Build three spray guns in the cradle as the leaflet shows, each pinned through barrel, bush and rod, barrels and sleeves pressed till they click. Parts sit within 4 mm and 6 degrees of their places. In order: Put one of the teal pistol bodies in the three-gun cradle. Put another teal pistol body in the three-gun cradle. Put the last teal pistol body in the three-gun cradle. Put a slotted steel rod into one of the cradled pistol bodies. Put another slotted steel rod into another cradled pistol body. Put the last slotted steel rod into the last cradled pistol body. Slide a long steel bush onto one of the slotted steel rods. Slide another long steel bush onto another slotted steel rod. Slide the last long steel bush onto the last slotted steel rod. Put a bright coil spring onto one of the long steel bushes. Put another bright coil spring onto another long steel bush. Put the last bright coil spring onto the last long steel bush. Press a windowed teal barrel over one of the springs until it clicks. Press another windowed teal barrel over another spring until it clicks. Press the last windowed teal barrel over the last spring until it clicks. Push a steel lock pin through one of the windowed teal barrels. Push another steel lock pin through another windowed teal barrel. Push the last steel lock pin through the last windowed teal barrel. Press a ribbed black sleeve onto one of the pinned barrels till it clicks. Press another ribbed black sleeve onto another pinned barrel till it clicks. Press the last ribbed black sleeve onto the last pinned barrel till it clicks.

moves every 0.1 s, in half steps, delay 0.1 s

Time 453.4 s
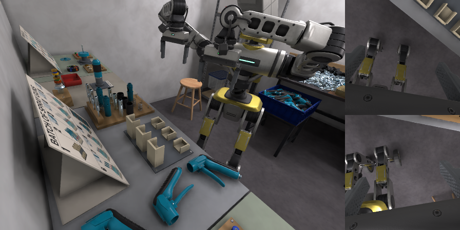C534 R508561457500600500414500550110e496518527 L546562395500600500413500550110e616518379

hold
R500494500 L500494500
R500482500e500482500 L500482500e500482500
R500466500e500464500 L500466500e500464500
R500454500e500454500 L500454500e500456500
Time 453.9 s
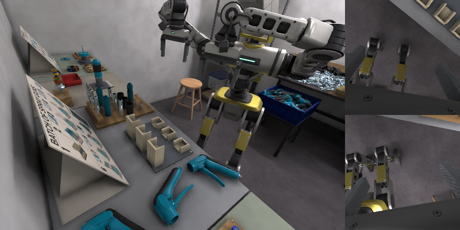C534 R508558457500600500414500550110e496517527 L546559395500600500413500550110e616516380

R500448500e502454500 L500450500e500454502
R500454500e502456500 L500454500e500456502
R500460500e500460500 L500460500e500460500
R500470500e498464500 L500468500e500464498
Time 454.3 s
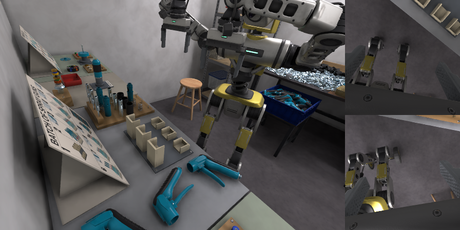C534 R508547457500600500414500550110e497507527 L546548395500600500413500550110e616506380

R500484500e496478500 L500484500e500476496
hold
hold
hold
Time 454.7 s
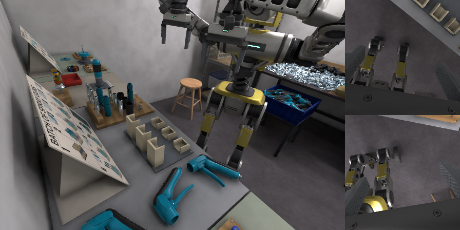C534 R508544457500600500414500550110e496502527 L546546395500600500413500550110e616501379

hold
hold
L498500500
L494500496498500504500
L488502490496502508500
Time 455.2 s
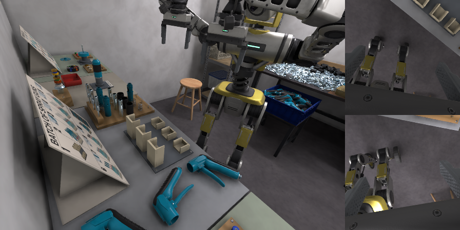C534 R508544457500600500414500550110e496502527 L546545395500600500413500550110e616501379

L482504484492504512500
L474504478490504516500
L468502472488504520500
L462498466484508526500
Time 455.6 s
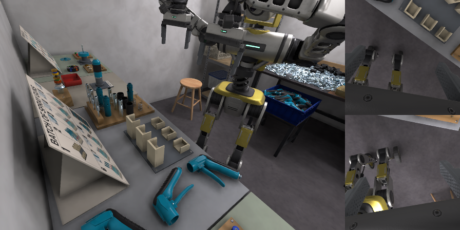C534 R508544457500600500414500550110e496502527 L541546391489599494415494552110e617502379

L456494462480510530500
L450490460478512534500
L446484458476516536500
L442474458472520538500
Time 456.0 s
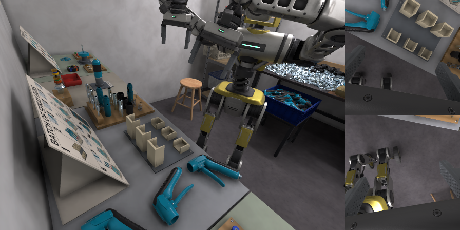C534 R508544458500600500414500550110e496502527 L531545382465592481423484561110e619503377

L440464462468522542500
L442452466464526544500
L444442476460532544500
L448434488456536544500
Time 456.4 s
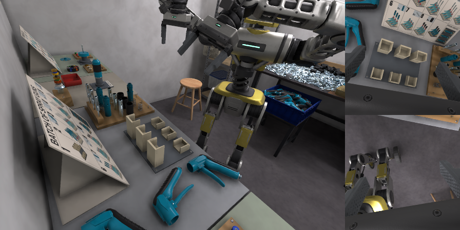C534 R508544457500600500414500550110e496502527 L518536374435569470442480579110e623505374

L456428502452540544500
L464424516448544544500
L476418534440548544500
L490418550430552543500e528514486
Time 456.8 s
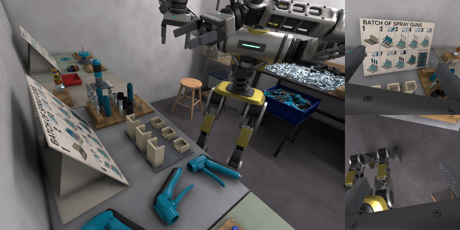C534 R508544457500600500414500550110e496502527 L509520376408532476475500597110e628508371

L505418564418554539500
L521428574406554537500
L535442578398552535500
L549462580390550533500
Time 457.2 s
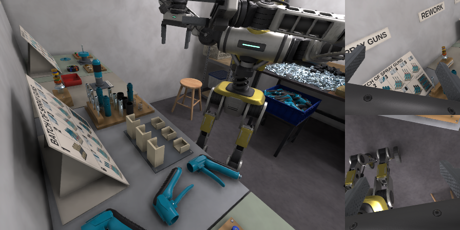C534 R508544458500600500414500550110e496502527 L511503391400498508505559580110e634510368

R500500500 L559484580386548533500
L567510575386548533500
L573536565386550529500
L578558551388550527500
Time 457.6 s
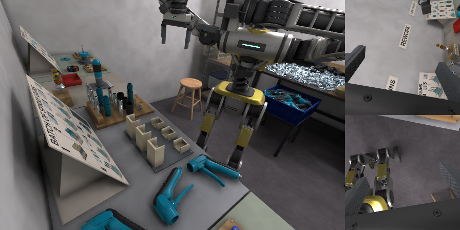C534 R508544457500600500414500550110e496502527 L525502408411499546501600504110e643509367

L582576533392550523500
L584588515398552519500
L584594495402552515500
L586596477408552509500
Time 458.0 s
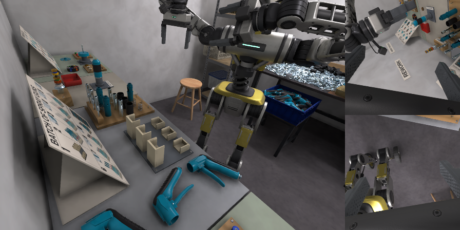C534 R508544457500600500414500550110e496502527 L540517414429529564478577440110e651508367

L586592459414552503500
L586586447420550499500
L584576437428548493500
L581564429434544489500
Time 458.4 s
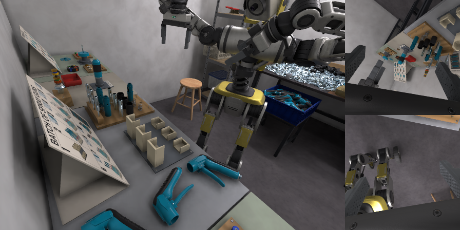C534 R508544457500600500414500550110e496502527 L562539404454572553443522421110e658508368

L579554427442542484500e520500504
L575542427448538482500e518504502
L569530431454532480500e516502502
L564520437462528480500
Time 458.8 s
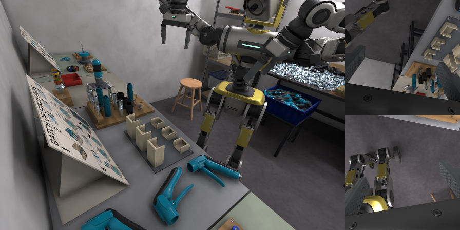C534 R508544457500600500414500550110e496502527 L579550388476593527422498437110e663508369

L558514444468524480500
L550510452474520482500
L542504460478516484500
L534502468484512486500
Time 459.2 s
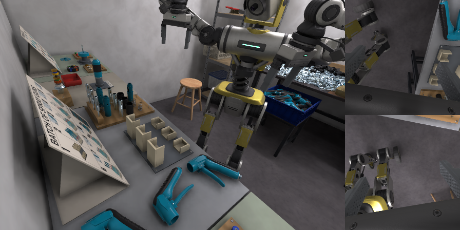C534 R508544457500600500414500550110e496502527 L590553378491599510413497451110e666508370

L526500478488508490500
L516500486492504494500
L506500494496502496500
L502500498
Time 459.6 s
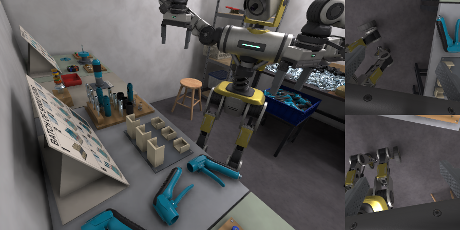C534 R508544457500600500414500550110e496502527 L596553372499600500409499458110e668507370

hold
hold
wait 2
R498500500498502498500
R496502500498506498500
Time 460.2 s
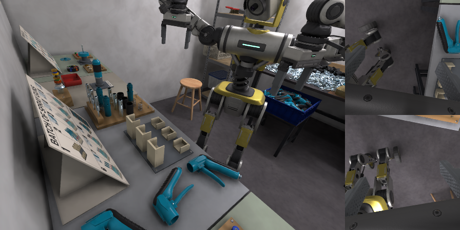C534 R508544457500600500414500550110e496502527 L596553372500600500409500458110e668507370

R494502502496510496500
R494502500494512494500e498518512
R492506500494516492500
R490508500492520490500e496528514
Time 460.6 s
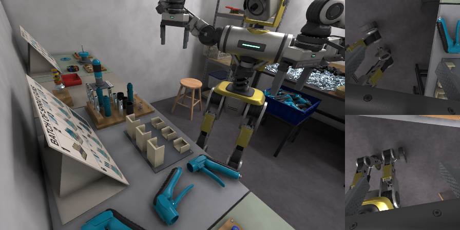C534 R507545458504600496418505557110e495505529 L596553372500600500409500458110e668507370

R488508498490522488500e494536514
R490510494490524484500e490542512
R492512492492524482500
R494514488492524482500
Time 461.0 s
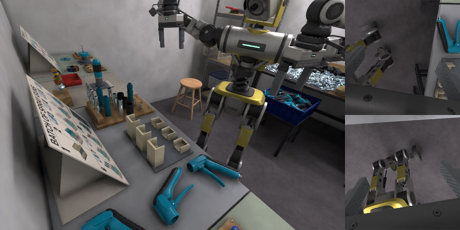C534 R504547457513598488430518570110e494513532 L596553372500600500409500458110e668507370

R496516484492524480500e484554496
R498516478492522478500e480560488
R502518472494520478500e478556480
R508518466498518478500e476550470
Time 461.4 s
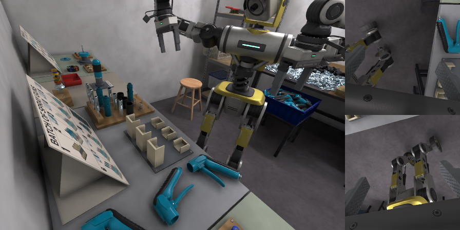C534 R504550453524595480445531578110e490525531 L596553372500600500409500458110e668507370

R514516460500516480500e476546460
R518514456502514480500e474544454
R524512452504512482500e476534446 Le500506498
R528510450508510486500e476524438
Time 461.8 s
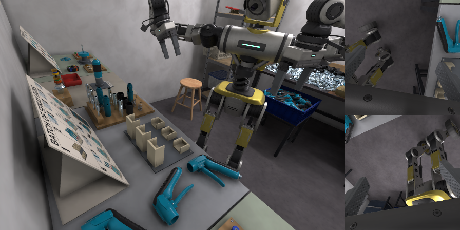C534 R507554444538589476463539584110e485535523 L596553372500600500409500458110e668507370

R532504446510508490500e475512428
R534502448512506494500e479498428
R534502452512506498500e483488432
R534502454514506504500e487480430 Le498502500
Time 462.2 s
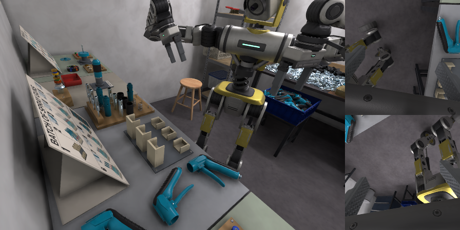C534 R514555432542589481470533589110e480538508 L596553372500600500409500458110e668508370

R532500458516506508500e491472432 Le498500500
R530500462514508510500e498464438
R526500468514510514500e502460442
R520498472514510518500e506454444
